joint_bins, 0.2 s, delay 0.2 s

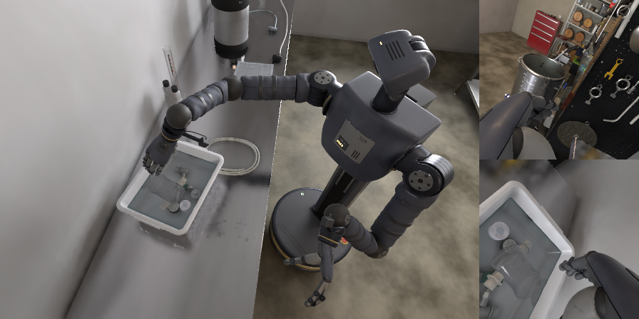R joints 85 40 -62 73 57 -90 -9, 668 -341 1154, -6 -46 -88, 88 39 -26, 96, tips 16 -12 123, 21 106 124, 4 106 126, -13 107 121, -28 104 102. L joints 18 12 -22 133 147 98 -72, 540 223 1106, 86 -17 -49, -19 -98 1, 96, tips 16 13 123, 21 -106 124, 4 -106 125, -12 -107 122, -28 -102 104. Torso joints 759. Camera 762 238 1945, -32 -45 -83, -82 57 1

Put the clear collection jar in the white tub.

done
